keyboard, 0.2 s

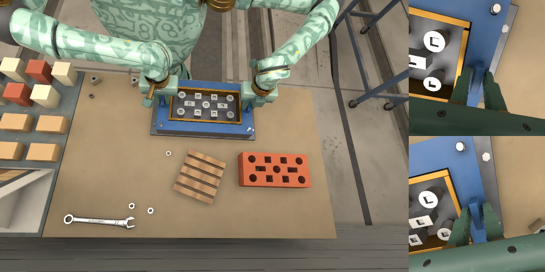R -85 608 333, 0 100 0, -100 0 2, 21. L 226 610 327, 0 100 -1, 100 0 -2, 21. Base. Camera 691, 10 94 32, 99 -10 0

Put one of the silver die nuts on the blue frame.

R> r14 L> r17 w1
